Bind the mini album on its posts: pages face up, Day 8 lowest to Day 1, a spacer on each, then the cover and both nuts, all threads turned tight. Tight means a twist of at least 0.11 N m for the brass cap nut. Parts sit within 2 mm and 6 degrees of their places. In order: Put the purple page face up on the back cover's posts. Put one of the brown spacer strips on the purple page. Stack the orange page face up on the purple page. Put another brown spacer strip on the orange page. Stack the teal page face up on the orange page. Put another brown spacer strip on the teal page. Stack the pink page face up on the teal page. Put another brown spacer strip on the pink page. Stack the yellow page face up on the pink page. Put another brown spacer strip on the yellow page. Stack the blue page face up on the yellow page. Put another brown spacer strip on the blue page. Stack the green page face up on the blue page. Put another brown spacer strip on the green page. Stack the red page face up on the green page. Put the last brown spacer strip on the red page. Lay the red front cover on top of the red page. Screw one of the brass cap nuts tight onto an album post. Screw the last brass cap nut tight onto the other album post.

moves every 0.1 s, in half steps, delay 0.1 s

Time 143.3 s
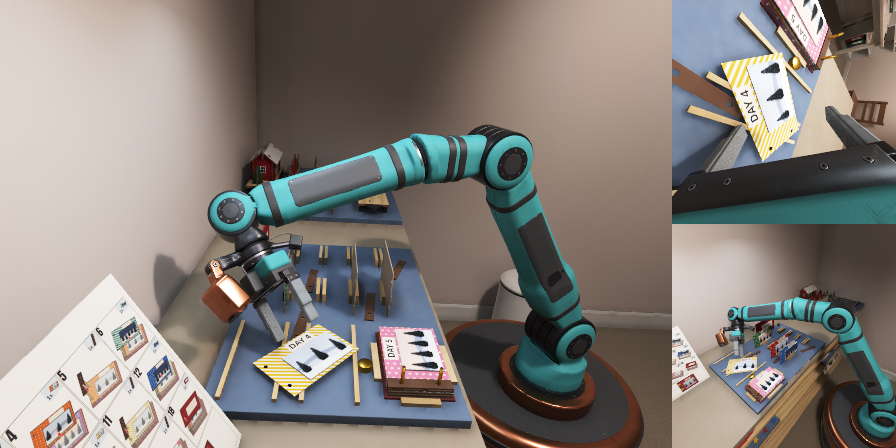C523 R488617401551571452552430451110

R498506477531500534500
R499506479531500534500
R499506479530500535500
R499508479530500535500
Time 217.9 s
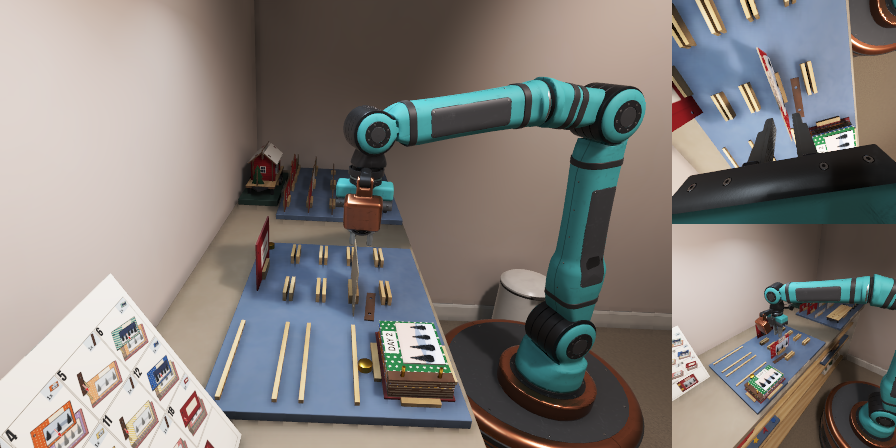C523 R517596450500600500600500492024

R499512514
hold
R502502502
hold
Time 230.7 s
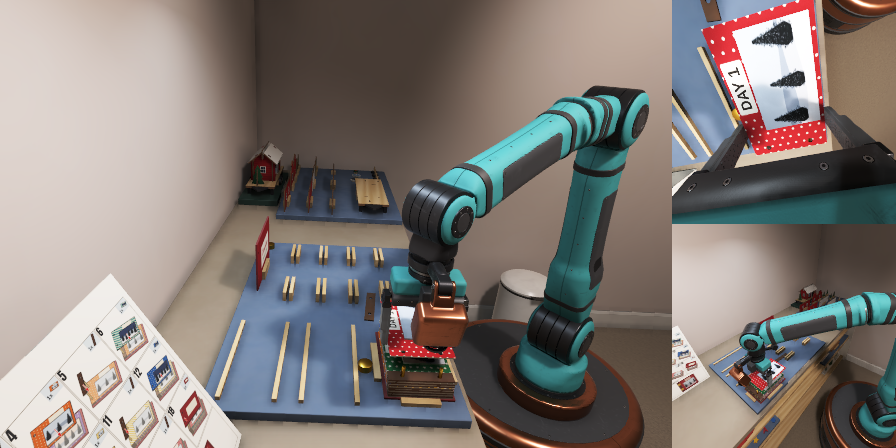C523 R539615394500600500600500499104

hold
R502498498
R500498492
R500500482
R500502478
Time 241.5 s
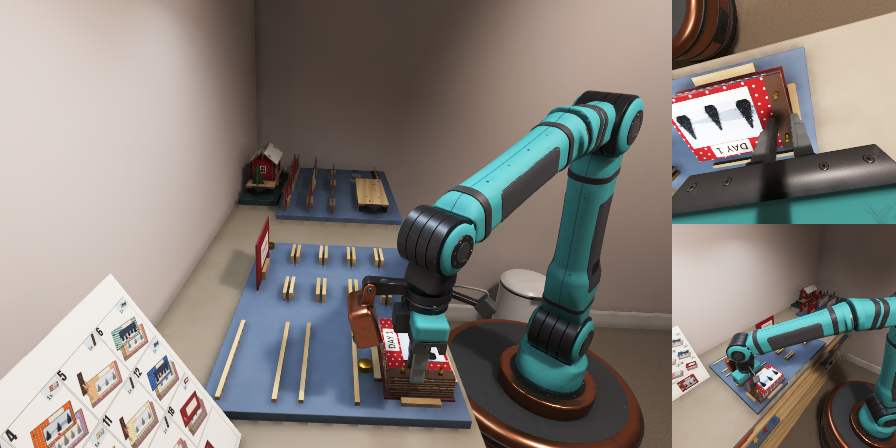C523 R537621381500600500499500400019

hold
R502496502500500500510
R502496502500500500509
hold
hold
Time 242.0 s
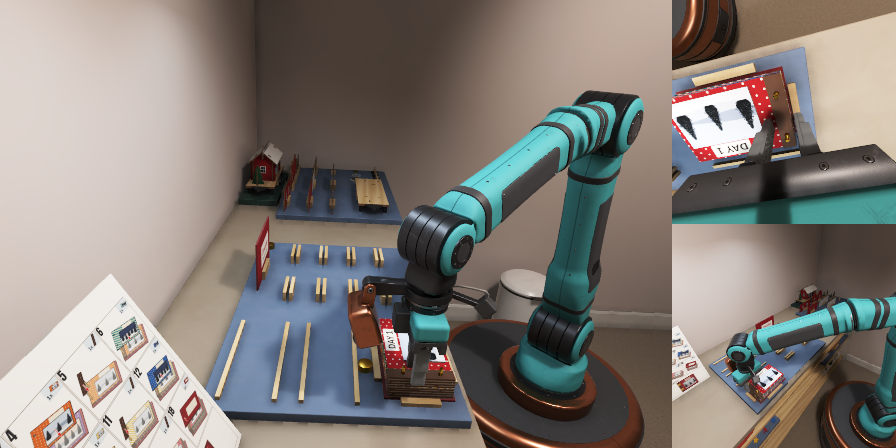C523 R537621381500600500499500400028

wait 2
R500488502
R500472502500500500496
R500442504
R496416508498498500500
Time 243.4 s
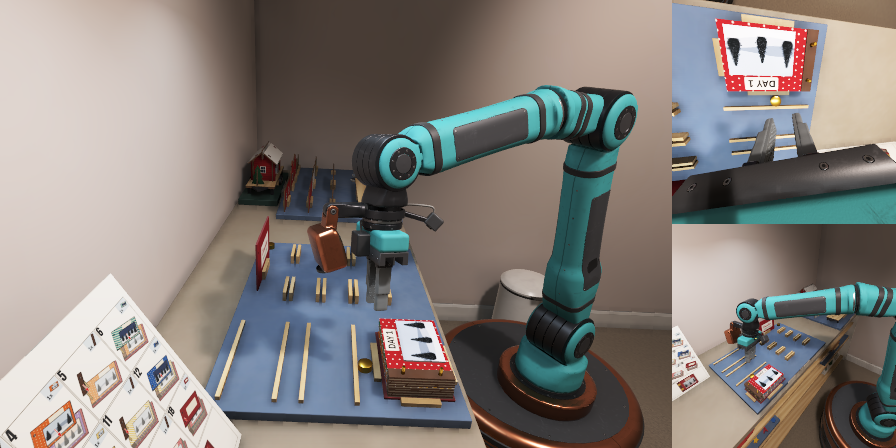C523 R519599398500597478529479407024

R425472580472464513500
R426474582472464514500
R430482585471466517500
R433488588471466518500
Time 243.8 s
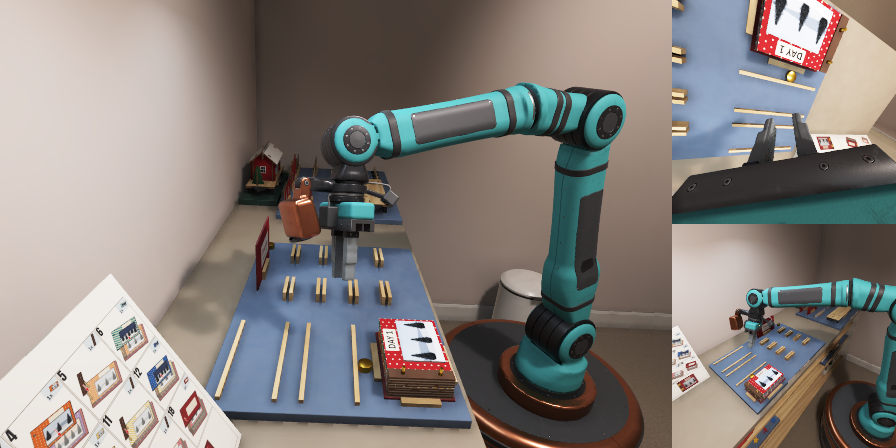C523 R506595412500592461551467421024

R436494589472466519500
R436496592472466521500
R435498593471468522500
R437498594472468523500
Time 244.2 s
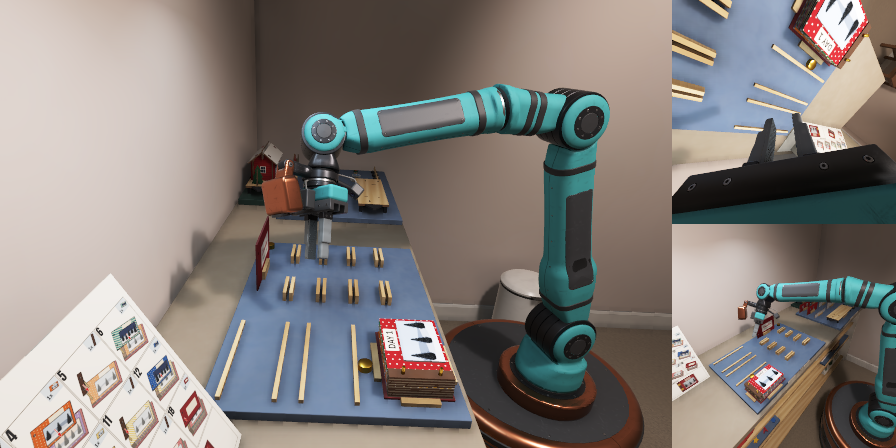C523 R494594428499584446570462440024

R438498593471470525500
R441498594472470526500
R445496597472472528500
R449498599471474528500
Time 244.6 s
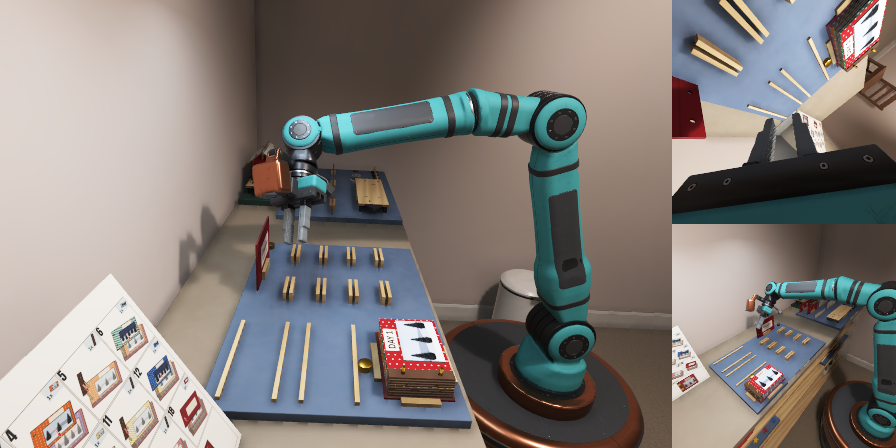C523 R483594444499573432585465461024

R451498601471474529500
R453498601472476529500
R453498603473476531500
R453498601472478531500
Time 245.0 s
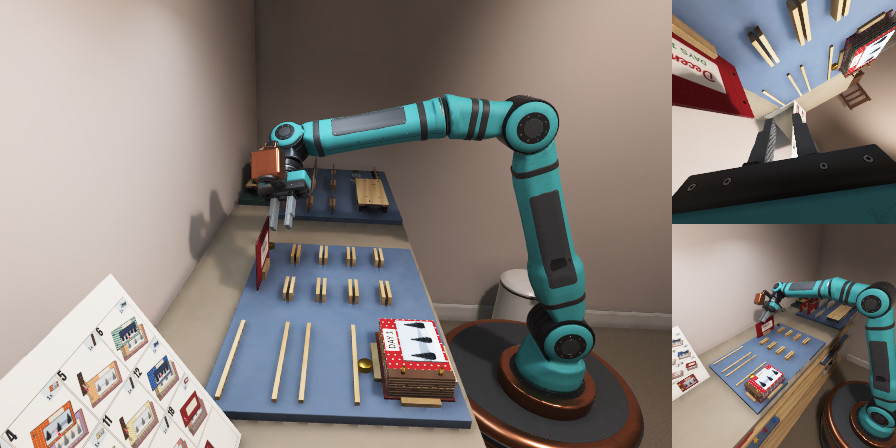C523 R474594461499560420595476481024

R453498600471480534500
R456502595472482532500
R465506578478486526500
R475514556485490519500
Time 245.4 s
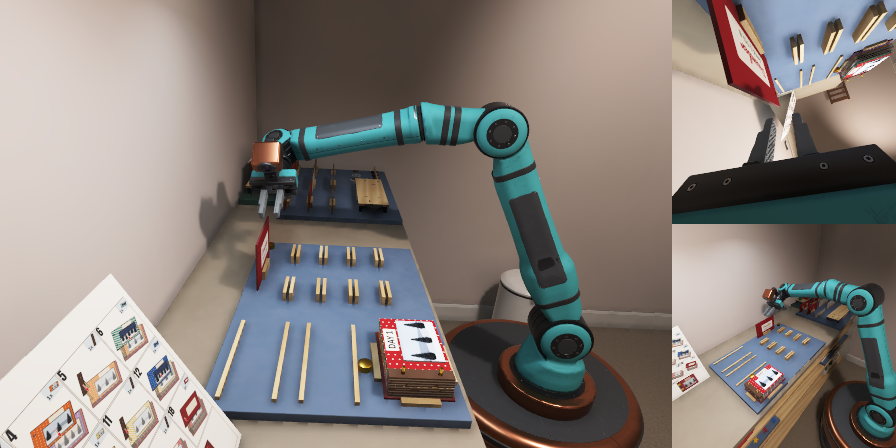C523 R465594479499545411600494495024

R487514529
R496510512496498506500
R500506502
R502502500
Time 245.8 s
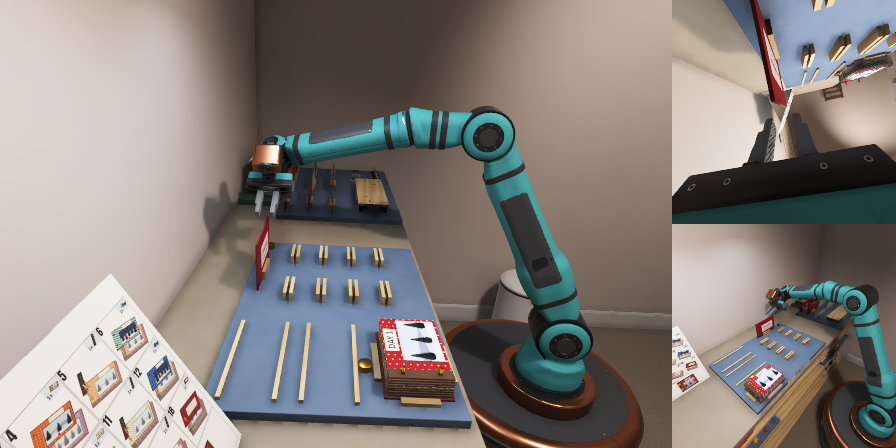C523 R463596484499541409600500499024

hold
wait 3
R502498498
hold
hold
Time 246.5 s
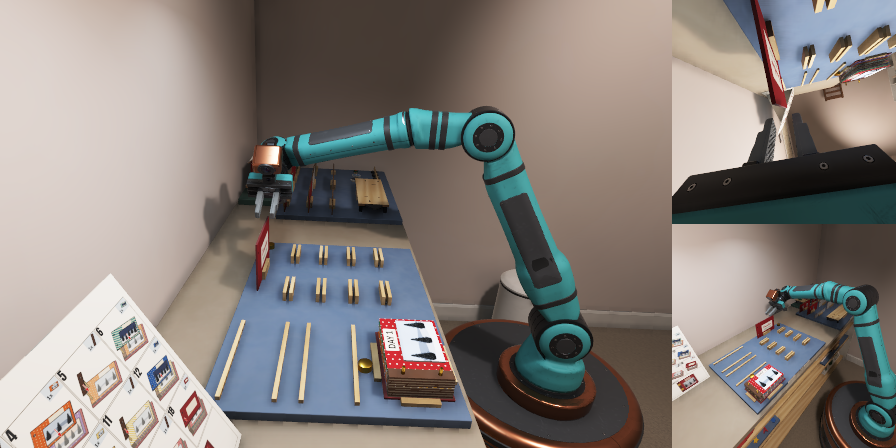C523 R463597484498541409600501499024

hold
R502504498
R502512498
R502526498
R502538500
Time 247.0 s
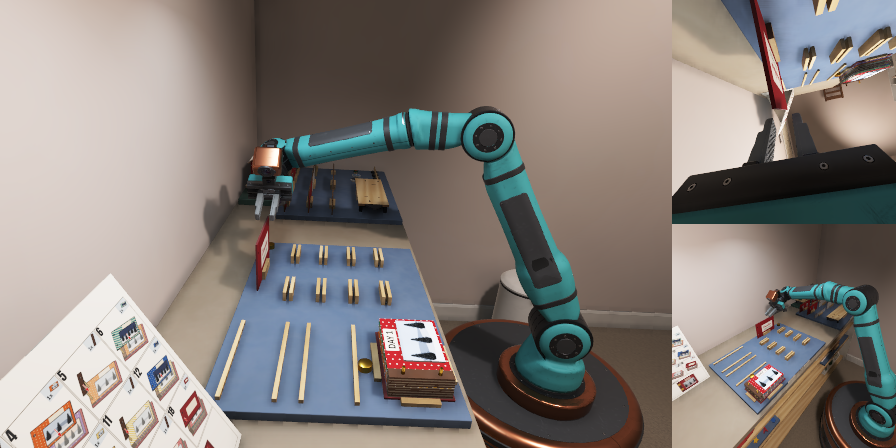C523 R463598484498541409600501499024

R502544500
R502544500
R502532500
R502520500
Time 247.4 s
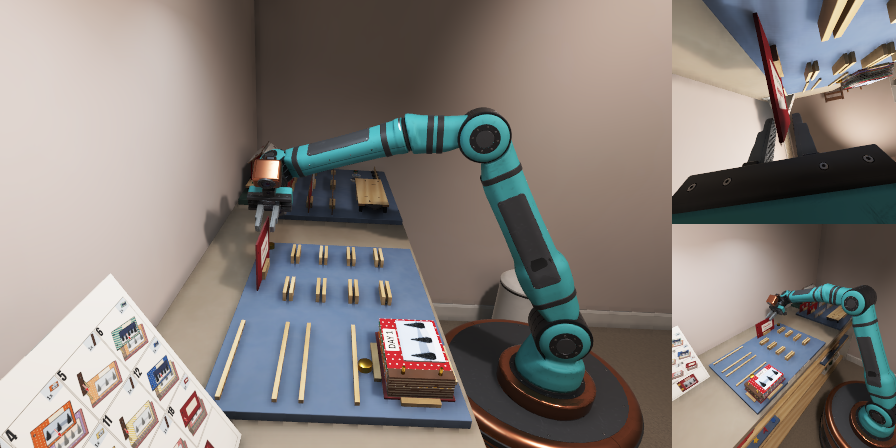C523 R463606484498540409600500499024

hold
hold
hold
R502498500500500500476
hold
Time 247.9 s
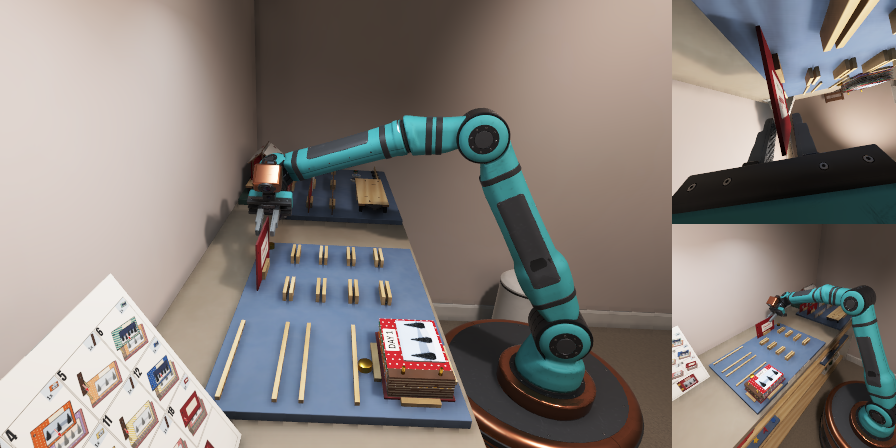C523 R463608484498541409600501499024

hold
hold
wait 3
R502490500
R502480500
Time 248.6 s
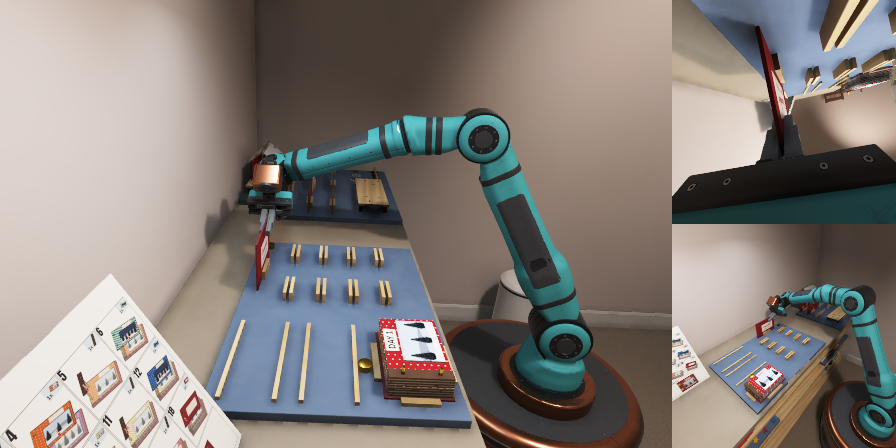C523 R463608484499541409600500499004

R502458500
R504438498
R506418496500500498500
R512410490500500494500
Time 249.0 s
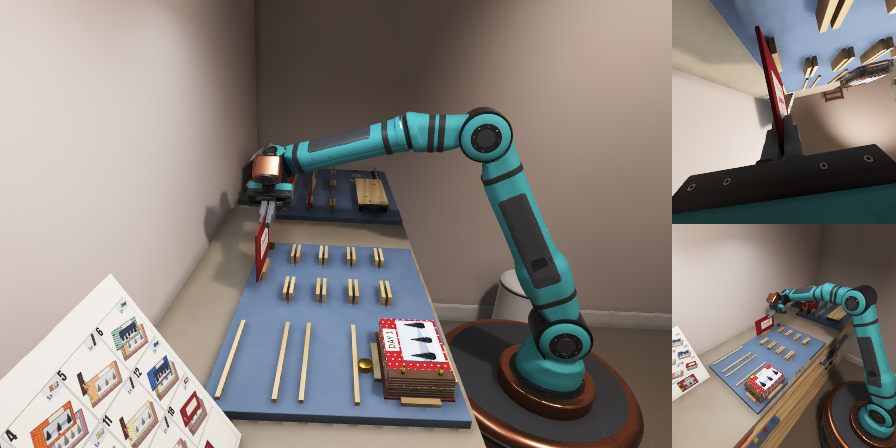C523 R463601484498541409600500499004

R526428474498502484500
R539456455496504474500
R555486437495504464500
R564506428497504460500
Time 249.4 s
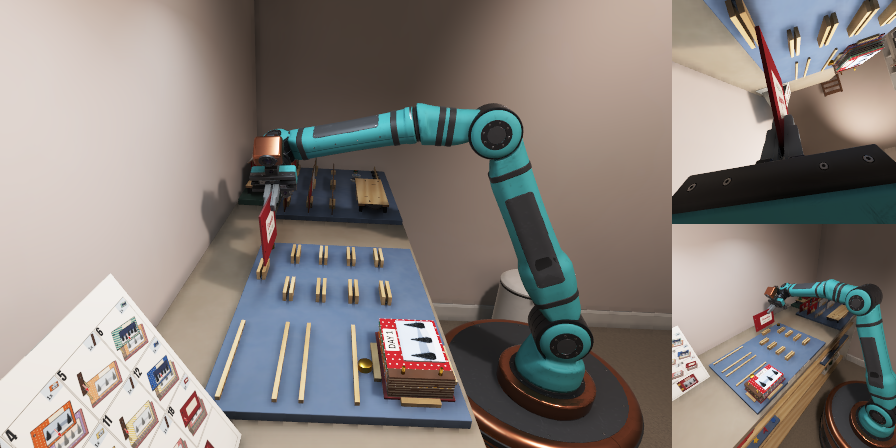C523 R467590479502540408599489497004

R570516424497504456500
R571516423498504456500
R571518423498504454500
R570516424500504456500
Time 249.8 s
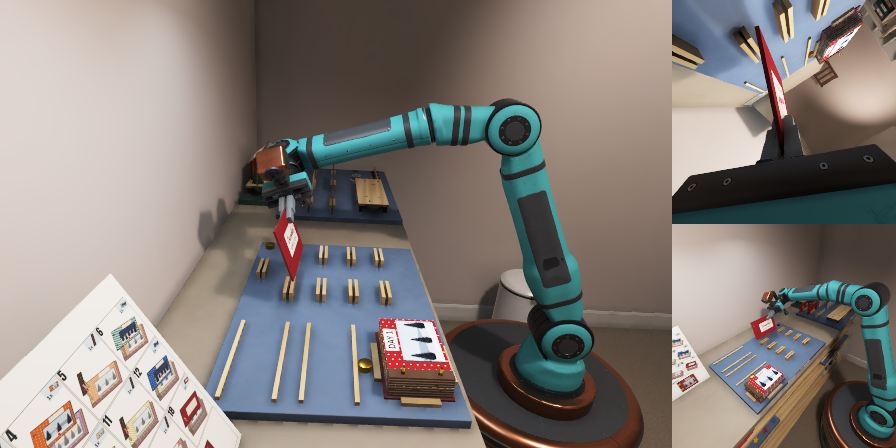C523 R479593465509537407593463495004

R570518424499504454500
R571518423499502456500
R570518422500502454500
R570518424500502456500
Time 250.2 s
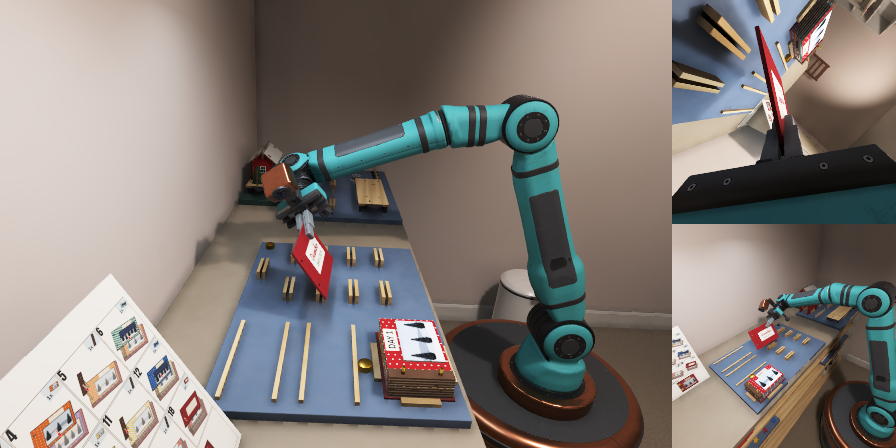C523 R491597451517533407579439493004

R571516425502502456500
R571518424501500456500
R570518425503500453500
R570518424504500455500
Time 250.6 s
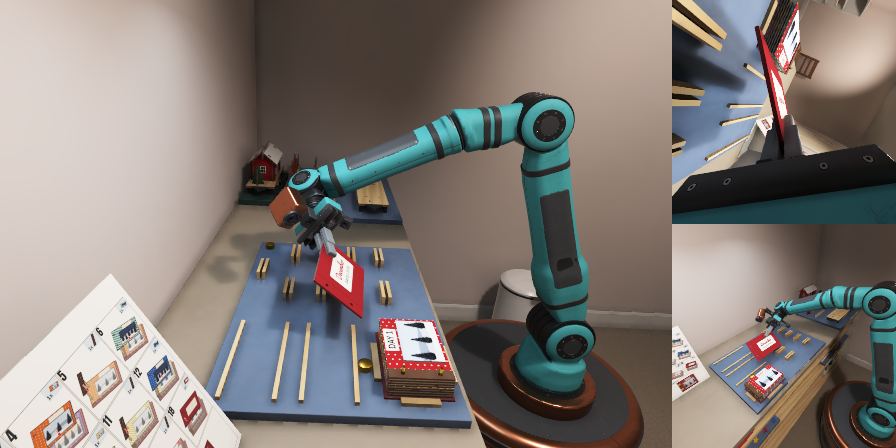C523 R503600437524528407559420492004

R572518424503500455500
R571518424504500455500
R569518425504500454500
R569516425506500455500
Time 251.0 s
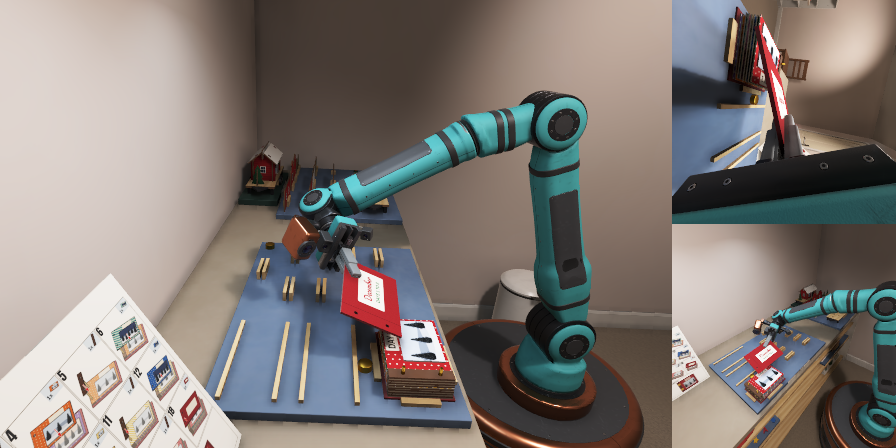C523 R515604424531522408534407489004

R569516426506498457500
R568518429507498459500
R555518443504498465500
R541516458504498474500
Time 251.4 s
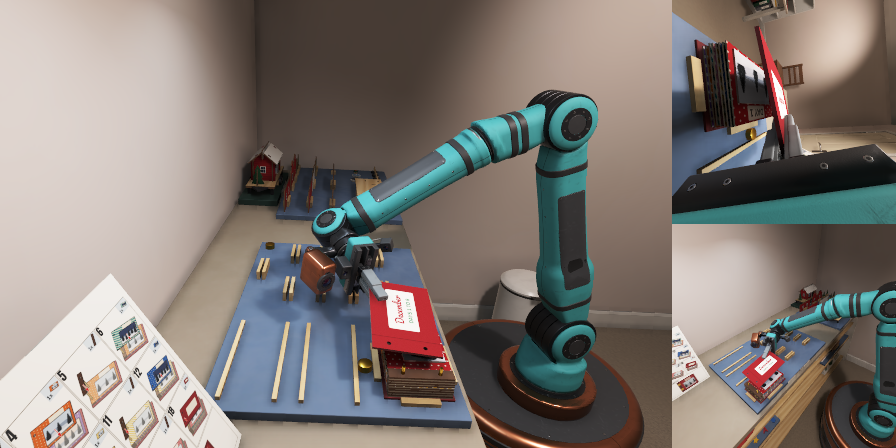C523 R527607410537517409509401486004

R523512477502498486500
R512506490
R504502498
hold
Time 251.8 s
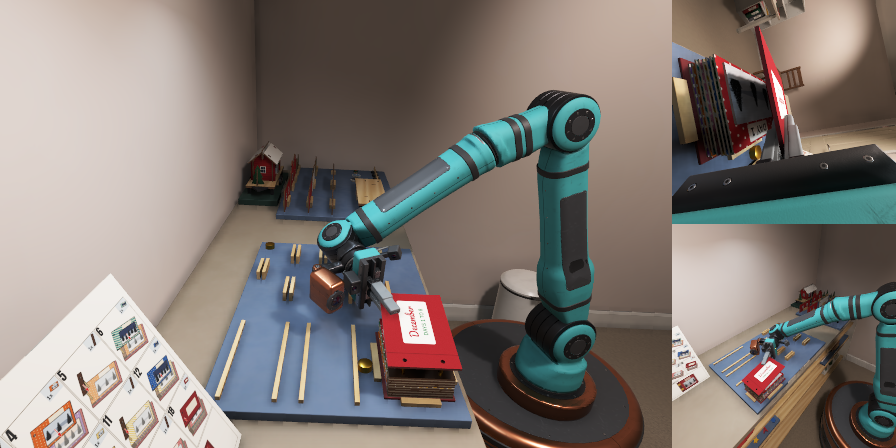C523 R531610406540515409500401484004

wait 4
R502496504
R502496506
hold
hold
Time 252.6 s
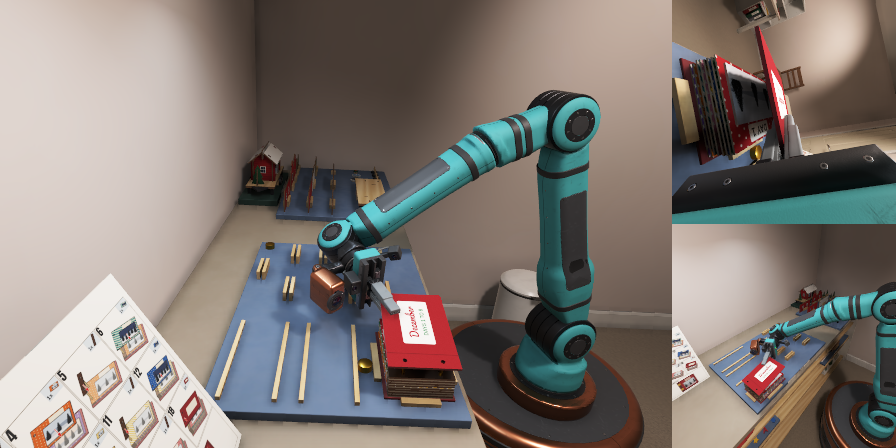C523 R531610406540515409500401484004

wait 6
R502500502
R502504502
R502508502
R502512502
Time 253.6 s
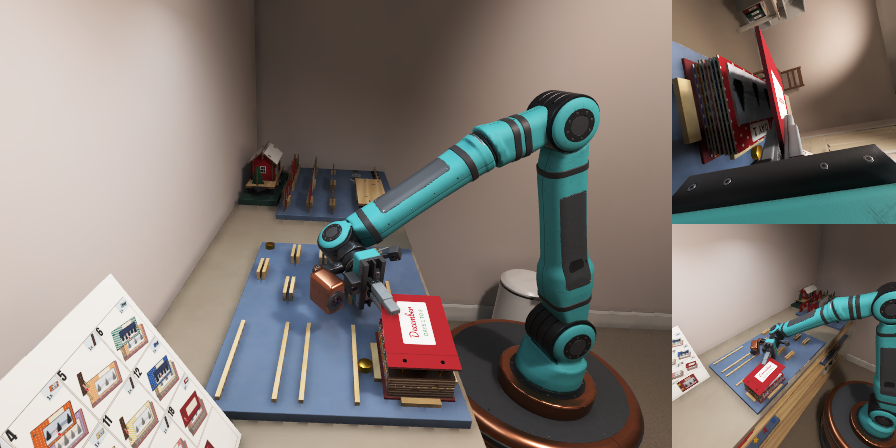C523 R531611406540515409500401484004

R502514502
R502516502
R500516502
R502510502
